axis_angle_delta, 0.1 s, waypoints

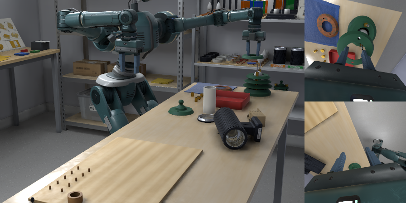R 443 -408 989, 0 0 -100, -99 -17 0, 61. L 520 384 969, 0 0 -100, 96 30 0, 39. Base. Camera 1691 -1503 1311, -69 67 -27, 70 71 -1

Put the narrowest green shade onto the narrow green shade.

right position: 0.0 0.0 0.0; rotation: 0.79 0.61 0.01 0.6
left position: 1.6 3.9 -1.2; rotation: 0.00 0.00 1.00 4.0; gripper: 4.4
base: 0.0 0.0 0.0
